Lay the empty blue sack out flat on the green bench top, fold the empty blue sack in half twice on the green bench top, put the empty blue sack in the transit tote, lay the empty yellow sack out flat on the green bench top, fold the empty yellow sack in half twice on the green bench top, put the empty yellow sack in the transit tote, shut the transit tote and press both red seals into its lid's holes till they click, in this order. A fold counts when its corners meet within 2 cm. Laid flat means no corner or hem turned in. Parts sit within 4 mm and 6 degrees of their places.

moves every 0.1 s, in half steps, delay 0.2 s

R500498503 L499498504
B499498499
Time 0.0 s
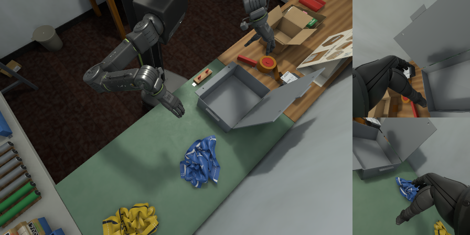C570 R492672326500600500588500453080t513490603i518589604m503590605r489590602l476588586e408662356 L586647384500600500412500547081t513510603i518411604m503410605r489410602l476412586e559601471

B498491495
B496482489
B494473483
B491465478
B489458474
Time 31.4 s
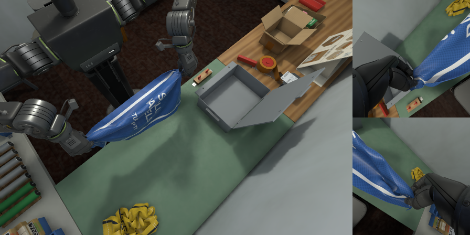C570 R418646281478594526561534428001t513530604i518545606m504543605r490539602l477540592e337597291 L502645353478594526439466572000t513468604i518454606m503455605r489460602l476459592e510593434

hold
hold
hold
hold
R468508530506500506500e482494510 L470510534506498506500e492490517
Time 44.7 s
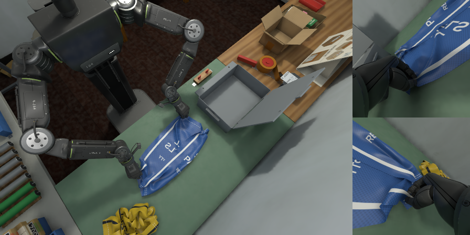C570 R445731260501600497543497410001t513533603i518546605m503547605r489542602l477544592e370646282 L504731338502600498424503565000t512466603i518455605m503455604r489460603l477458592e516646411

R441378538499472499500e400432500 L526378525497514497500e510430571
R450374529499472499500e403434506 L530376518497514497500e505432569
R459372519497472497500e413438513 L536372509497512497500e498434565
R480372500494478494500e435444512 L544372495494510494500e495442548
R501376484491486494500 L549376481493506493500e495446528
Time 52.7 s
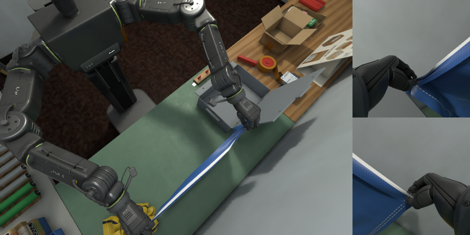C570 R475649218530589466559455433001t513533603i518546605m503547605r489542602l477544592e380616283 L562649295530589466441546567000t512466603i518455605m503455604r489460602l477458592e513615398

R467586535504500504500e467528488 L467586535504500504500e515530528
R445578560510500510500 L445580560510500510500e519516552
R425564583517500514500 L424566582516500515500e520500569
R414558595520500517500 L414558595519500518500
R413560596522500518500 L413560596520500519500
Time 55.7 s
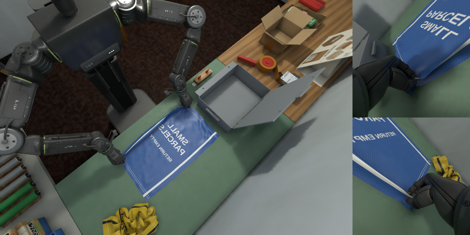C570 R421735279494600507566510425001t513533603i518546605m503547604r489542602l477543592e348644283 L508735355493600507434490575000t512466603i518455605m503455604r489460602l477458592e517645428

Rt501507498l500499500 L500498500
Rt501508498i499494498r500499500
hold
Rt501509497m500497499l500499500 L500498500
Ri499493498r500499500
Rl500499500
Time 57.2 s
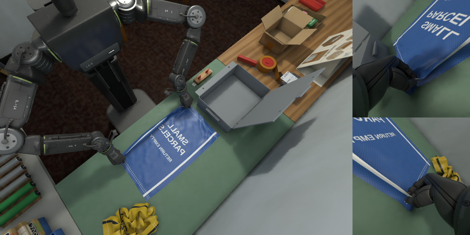C570 R421735279494600507566509425000t513533604i518546606m504546606r489540602l477541592e347644283 L508735355494600506434492575000t512466603i517455605m503455604r489459602l477458592e517645428

R490506510486500486500t500476501i500520500m500521500r501522499l503521499 L490506513487500488500t500524501i500481500m500478500r500478499l501478499
R489506512i500518498m500515499r502509498l502512498 L490506513489500492500i500486499r501490498l501487498
R488506513494500494500i500513498m500512499r502505498l502506499 L489504514r501495499l501492498
R486504512t500497500i500508499m500509499 L489502514m500496500l501495499
R483504514t500496499i500501500m500501500l501503499 L488504516499500499500t500503500
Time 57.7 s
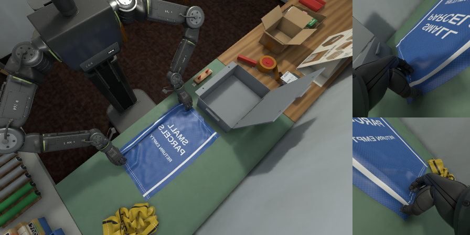C570 R420735280501600499566498425050t513509605i518571605m503571605r489569603l476571592e344647284 L507736357501600499434502575050t512492605i518430606m503429606r489430603l476429593e516648431

R483504514i500497500m500497500 L488504519t500503499m500500499
R482504516t500496499i500496500 L488504519t500503499
R483504514t500496500e494496500 L486504520t500504499m500501500
R483502514e493498502 L486502520
R483502514l499502499 L488502519
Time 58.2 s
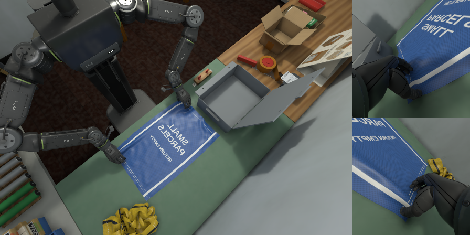C570 R417736282502600498566498425054t513506604i518573605m503573605r489573602l478572592e342648285 L505736360502600498434503575053t512493604i518427605m503427605r490427602l477425592e516648434

R482504516 L488502519t501503501
R482504516 L486502517e500498506
R482502516 L488502519
R483502514 L488502519t500501500
R483500514t500499500l500502499 L488500519
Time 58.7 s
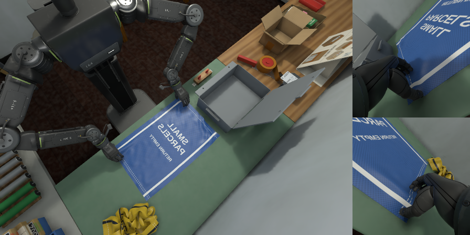C570 R414736285502600498566498425055t513505604i518572605m503573605r489573602l478571593e339647286 L503736363501600498434503575055t513495604i518427605m503427605r490427602l477425592e515649436

R485486513t500500501 L488486519
R490468510501500501500 L492468511501502501500
R511438494503498503500t500501500 L504438487503504503500t499500500
R539420474503496503500l499502499e511452486 L522420457504506504500t499499500
R573426451503492503500t500501500 L541426423503508503500e515458459
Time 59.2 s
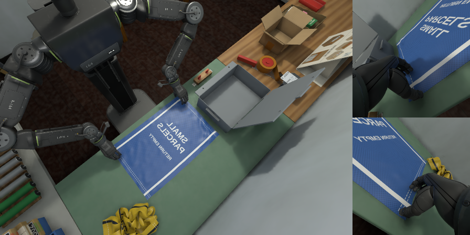C570 R411733287501600499566498425056t513504605i518572605m503573605r489573602l478570593e336647287 L501733366501600498434502575056t513496604i518427605m503427605r490427602l477425592e515648439

R598444436501488501500 L555442397501510501500t500499500e516464429
R613458426500488500500 L563458380500512500500e514470411
R612466427500488500500 L563466383500512500500
R578474448 L545474416
R543484472499496499500
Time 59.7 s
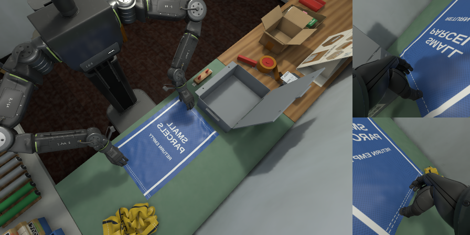C570 R427721276500600500571501429054t513505605i518572605m503573605r489573602l478570593e344639283 L510721349500600500439499579055t512495604i518427605m503427605r490427602l477425592e518640432

hold
L499496499
hold
hold
hold
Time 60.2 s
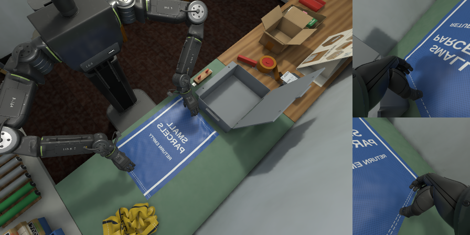C570 R435719271500600500572500431054t513506605i518572605m503573605r489573602l478570593e352637281 L514719341500600500441500581055t512495604i518427605m503427605r490427602l477425592e518638424

hold
R497500503 L497502503
hold
hold
R499500501
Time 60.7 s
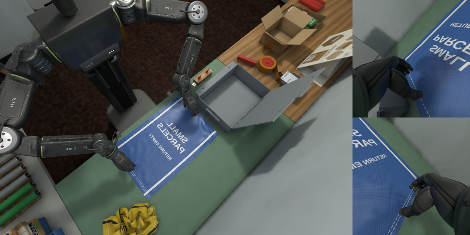C570 R435719271500600500572500431054t513506605i518572605m503573605r489573602l478570593e352637281 L514719341500600500441500581055t512495604i518427605m503427605r490427602l477425592e518638424

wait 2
R499504499t500499500i500498501r500499500l499506499 L501504501t500499500i500501500m500501500
R500530483500508500500t500503500i500495501m500495501r500495500l499501499 L521528495499494499500t500498500m500502500r500504500l500505500
R501558465499514499500m500495500l499501499 L542558488499490499500t501490500i500505500
R502576458499518499500i500497500l499500499 L551576485499488499500t500497500i500503500m500502500r500501500l500500499
R501578462499516499500t500504500m500498500l499502499 L546578486499490499500t500494500i500504500m500502500r500502500l500501500
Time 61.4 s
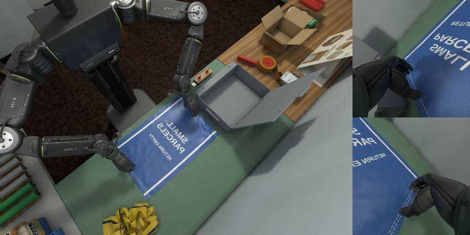C570 R435721270500600500571500430051t513506605i518569606m503571605r489570602l478570593e353638281 L515721340500600500440500580053t513493604i518428605m503429605r490429602l477428592e518639423

R501568476499512499500t500503500i500498500m500499500l499501498 L530568492t501484497i500509499m500507499l500501500e491534469
R498556490t500511499i500494499m500496500 L516554498t500498500i500502500m500501500
R497536497t500501500i500499500m500499500l500502498 L504536501t500504500i500499500m500501500
Ri500502500m500501500l500501499
L499506501
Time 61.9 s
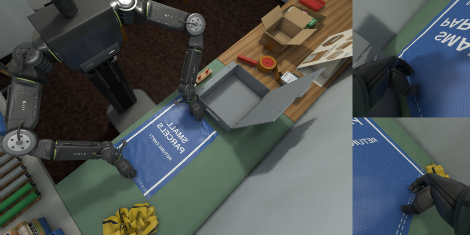C570 R435735264501600500565499424038t513514605i518564605m503566605r489568602l477569592e357647282 L523735338500600499436501577035t513481604i518436605m503433605r490432602l477431592e516646417

Rt500496500 Lt500505500
Rt500495500 Lt500506501
hold
Rt499494500 Lt500507501
R497508503t500504501i500494500m500495501r500494500l500494500 Lt500496500i500505500m500505500r500506500l500505500
R497510503t500510501i500489500m500490501r500489500l500488500e508500500 L497510503t500490500i500511500m500511500r500511500l500511500
Rt500511500i500488500m500488500r500488500l500487500e508500500 Lt500489500i500512500m500512500r500512500l500512500
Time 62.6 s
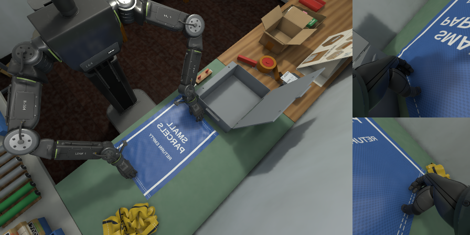C570 R435736264501600499564499424041t513513604i518566605m503567605r489568602l477569591e358648283 L523736338500600499436501577041t513486604i518433605m503433605r490432602l477431592e516647416

Rt500512500i500494500m500488500r500489500l500492500 Lt500489500i500511500m500511500r500511500l500511500
Rt500501500i500494500m500494500r500495500l500495500 L503510500499500499500t500491500i500505500m500505500r500506500l500505500
Rt501505498i500496499m500499499r500494500l500495500 L503510500t501497500i500504500m500503500r500504500l500503500
Rt502518494i500489497m500496498r500494500l500494500 Lt501495499i500503500r500505500l500505500
R499512499497500500500t504530489i499484494m500493497l500495500 Lt502483494i499510497m501505498r500506500l500506500
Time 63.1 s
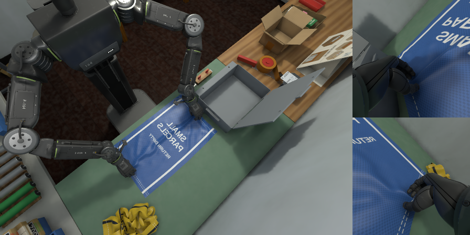C570 R435735264501600500565499424021t512520605i518555606m503553605r489554602l477556592e359647282 L522736338500600499436501577018t512477604i518446605m503447605r490447603l476445592e516647416

Rt504530487i499485494m500492497 Lt504472488i499515494m501508497
R497506500499500499500t502519491m500495499r500498500l500498500 L500510503499500499500l501503500
R496506501499500499500t502517493i500490497r500498500l500498500 Lt502486494i500508497r500502500l501502500
Rt502513495i500491497m500498500l500498500 Lt501489496i500507498m500503500l500502500
Rt501510497i500492498m500498500r500497500l500497500 Lt501492497i500506499r500502500l500502500
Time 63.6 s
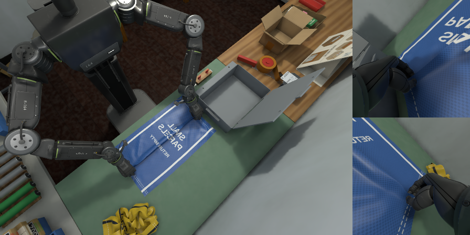C570 R435736264501600498565498424000t513535600i517545603m503547602r489547602l477549592e359648282 L523736337501600498436502577000t513465601i517454603m504452603r490453603l477451592e516648417

Rt501505499i499494499m500499501r500497500l500497500 Lt500495499i500504499r500502499l500502500
Rt500502500i499496500 Lt500498500i500503500m500502500r500503499l500502500
Rt500500501i499497500r500498500l500498500 Lt500500501i500502500l500502500
Rt500499501m500500501r500498500l500498500 L497508503t500502501i500501501m500501501
Rt500499501i500499500 Lt499502501l500501500
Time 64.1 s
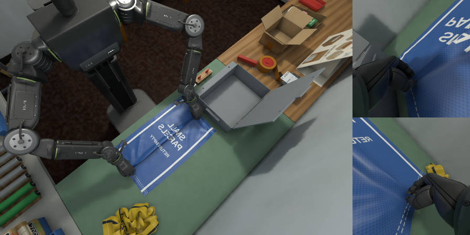C570 R435736264502600498565497424000t513534602i518545604m503546604r489543602l476545592e358648282 L523736338501600497436503577000t514466602i517454604m504453604r490456602l477454592e516648417

Rt500499501r500498500l501498500 Lt499502501i500500501r500501500l500501500
Ri500499500 L497508503t499500500r500502500l500501500
R497506503t501504499i500496499m500499500 L497506503t500495499i500503499m500502500l500501500
R499502501t501506498i500495499m500498500 L497502503t500493498i500504498m500503499l500501500
R499500501l500499500 L499500504l500501500
R497498503r500499500 L499498504r500501500l500501500
R497498503t501508497i499495498m500498499r500498500l500499500
Rl500499500 L499498501
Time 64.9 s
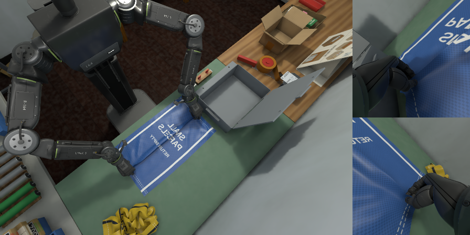C570 R435736264502600498565497424000t513533603i518544605m503545605r489541602l477542592e358648282 L523736338501600498436503577000t513467603i517455605m504454605r490458602l477457592e516648417

hold
Ri500494498
L499498501
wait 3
L497498503
hold
hold
L499498501
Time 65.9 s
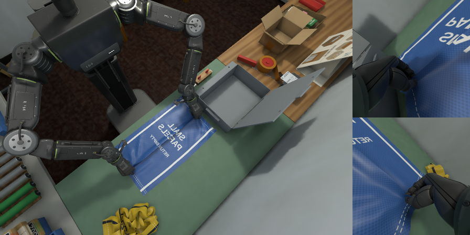C570 R435735264502600498565498424000t513533603i518544605m503544604r489539602l477541592e358648282 L523736338501600498436502577000t513467603i517454605m504455605r490459602l477457592e516648418

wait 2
R499456501506500506500 L497454503506498506500
R497410503513498512500 L494410506514498511500
R496372501519498518500 L493372507520498517500e516406510
R494358503523498519500 L492358511523500519500e513398510
R496354504524498521500 L492354511523500519500
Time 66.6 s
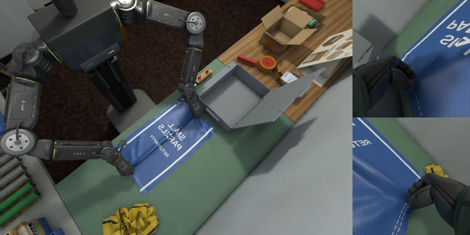C570 R435731264499600501565501424000t513533603i518544605m503544604r489539602l477541592e357644282 L522730338499600500435499576000t513467603i517454605m504455605r490459602l477457592e517644418

R496354504524498521500e496410499 L492354511524500521500e504438507
R494354509524498521500e499416501 L490354513524498521500e499420510
R486358514524498524500 L482358519524498524500
R468376536524498524500 L465376539526500525500
R446404559526498525500 L443404562526500525500
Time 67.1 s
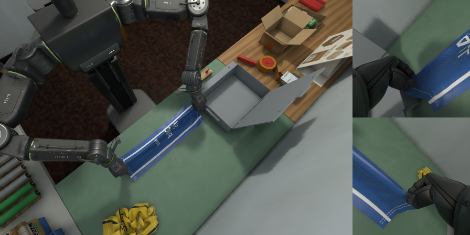C570 R434703265487598516564521426000t513533603i518544605m503544604r489539602l477541592e355626280 L521703340487598515436480574000t513467603i518454605m504455605r490459602l477457592e519627422

R427442582526498522500 L424442585527502524500
R413472596524498521500e446486509 L413472599524500521500e495490554
R406494604523498519500e442496511 L406496606523500519500e494496552
R401506605522500521500e441504512 L403506606523500519500
R403510606522500521500e442506514 L403510606523500519500
